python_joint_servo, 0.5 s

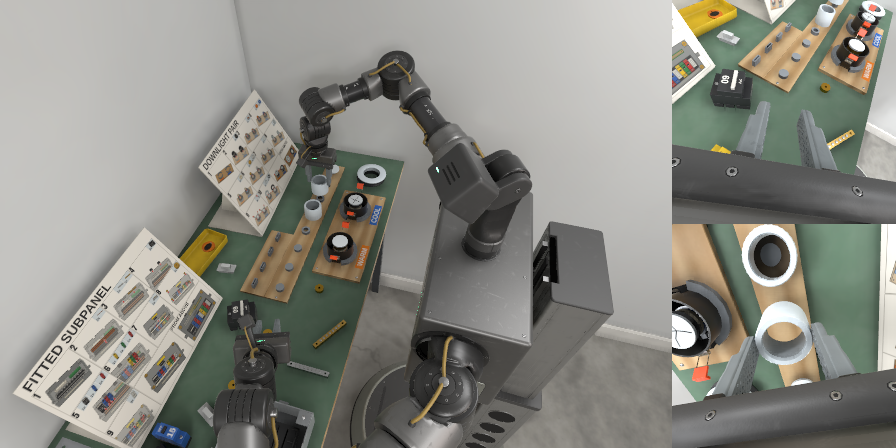R joints 116 49 -125 96 -74 15 43, 525 -423 91, -1 0 -100, 100 1 -1, 55. L joints 83 63 -83 136 -35 -5 -90, 450 146 160, 30 -78 -54, -93 -36 0, 30. Torso joints 707. Base. Camera 148 536 1024, 21 -63 -75, -95 -30 -2
right.servo_j([2.019, 0.852, -2.181, 1.669, -1.288, 0.268, 0.754])
right.gripper.move(0.055)
left.servo_j([1.443, 1.096, -1.457, 2.366, -0.616, -0.079, -1.570])
left.gripper.move(0.030)
torso.move(0.707)
base.move(0.000, 0.000, 0.000)

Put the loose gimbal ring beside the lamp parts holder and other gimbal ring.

right.servo_j([1.915, 0.857, -2.179, 1.661, -1.210, 0.188, 0.761])
right.gripper.move(0.046)
left.servo_j([1.442, 1.096, -1.457, 2.365, -0.616, -0.078, -1.571])
